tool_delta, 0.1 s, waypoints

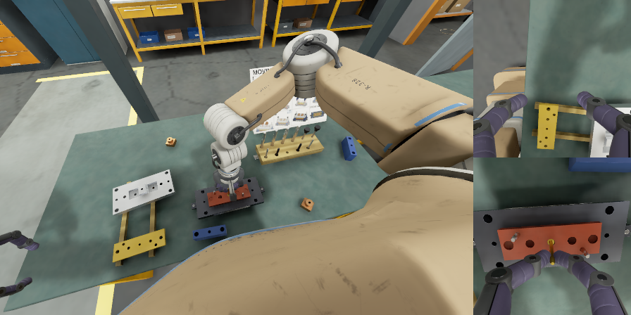R -28 539 225, -4 100 0, -99 -4 -14, 1, tips 0 -9 146, 0 8 147. L -492 454 3, 0 100 0, -41 0 91, 59, tips 0 38 146, 0 -38 146. Base. Head -24 56. Camera 626, 0 83 56, 100 0 0

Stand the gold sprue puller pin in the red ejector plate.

R500501500499499500500t500499500i500500500 L500500500500501499499t500501500i500500500 B500500500
